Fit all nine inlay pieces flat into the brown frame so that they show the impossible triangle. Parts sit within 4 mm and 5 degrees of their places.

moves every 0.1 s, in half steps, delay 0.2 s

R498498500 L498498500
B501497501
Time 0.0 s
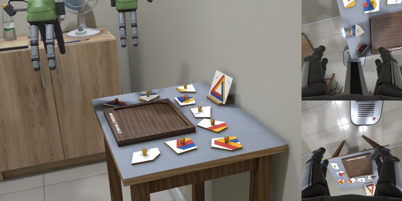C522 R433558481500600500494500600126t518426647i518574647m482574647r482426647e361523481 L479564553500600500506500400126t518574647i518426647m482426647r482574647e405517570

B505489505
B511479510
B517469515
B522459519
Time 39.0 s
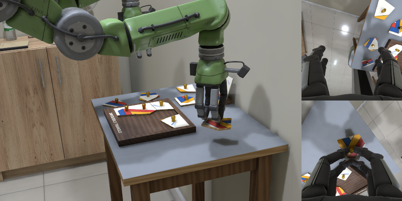C522 R532598467500600498449499414005t518489646i518510646m482505644r482494644e460536440 L481579571500600500548500412126t518574647i518426647m482426647r482574647e415527532

R463500563496604496500t500509496i500486494m500491496r500509496
R464500559496604494500
R464498557496604494500
R464500553494604494500r500509496
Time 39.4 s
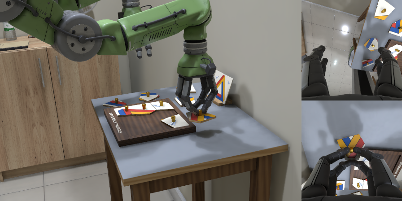C522 R524598481500600495404498472006t518488646i518511646m482505644r482494644e457538445 L482579572500600500548500412126t518574647i518426647m482426647r482574647e415527532

R464500551496604494500
R464498547496602492500i500487494m500492496r500508496
R464498541496596492500t500509496i500487495
R467502533496582492500
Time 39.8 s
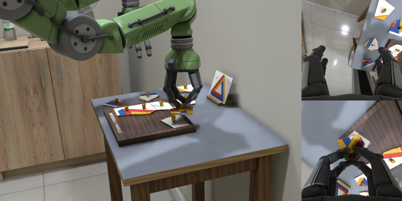C522 R517598493500600491411504546006t518488646i518511646m482505644r482494644e456539451 L481579572500600500548500412126t518574647i518426647m482426647r482574647e415527532

R471506527496568494500
R479514517498550496500
R488520512500532496500
R492518504500516498500
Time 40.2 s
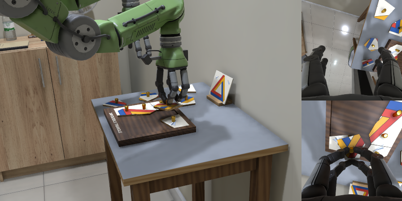C522 R510599500499599488455510589006t518489646i518511646m482506644r482494644e454540455 L481579572500600500548500412126t518574647i518426647m482426647r482574647e415527532

R496510500
hold
hold
hold
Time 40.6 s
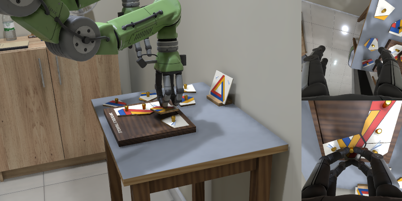C522 R508602502499599487469512594006t518489646i518511646m482506644r482494644e454541455 L481579572500600500548500412126t518574647i518426647m482426647r482574647e415527532

hold
hold
R498508498502502498500
R498516498
R498512506
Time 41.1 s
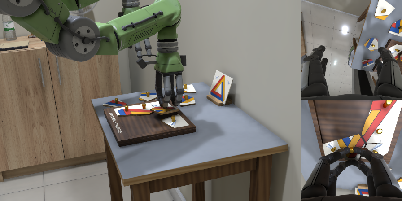C522 R508603502499599488469511594006t518489646i518511646m482506644r482494644e454541455 L481579572500600500548500412126t518574647i518426647m482426647r482574647e415527532

R499504514
R500500512
R500500506502500500500
R498502500506500500500
